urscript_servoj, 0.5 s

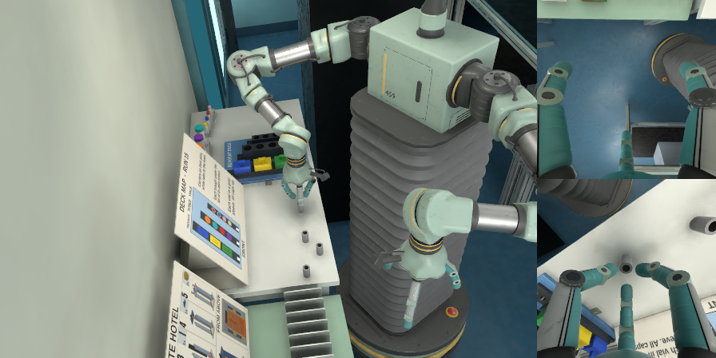R joints 82 37 -117 124 89 -81 118, 358 -159 68, -1 0 -100, 100 -2 -1, 29, tips 0 -22 147, 19 11 146, -19 11 147. L joints 83 65 -75 105 -133 123 -93, 455 383 270, 0 0 -100, 0 -100 0, 142, tips 0 82 147, 71 -41 147, -71 -41 147. Torso joints 513. Base. Camera 962 723 1136, -36 -64 -67, -81 57 -11
servoj([1.4348, 0.6400, -2.0474, 2.1643, 1.5471, -1.4070, 2.0537]) # right
rq_move(204) # right
set_thumb([0.000, -0.022, 0.147]) # right
set_index([0.019, 0.011, 0.146]) # right
set_middle([-0.019, 0.011, 0.147]) # right
servoj([1.4505, 1.1328, -1.3053, 1.8375, -2.3275, 2.1520, -1.6211]) # left
rq_move(0) # left
set_thumb([0.000, 0.082, 0.147]) # left
set_index([0.071, -0.041, 0.147]) # left
set_middle([-0.071, -0.041, 0.147]) # left
set_torso([0.513])
set_base([0.000, 0.000, 0.0000])

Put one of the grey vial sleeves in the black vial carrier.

servoj([1.3977, 0.6397, -2.0496, 2.1482, 1.4971, -1.3941, 2.0424]) # right
rq_move(203) # right
set_index([0.020, 0.012, 0.146]) # right
set_base([0.000, 0.000, -0.0005])
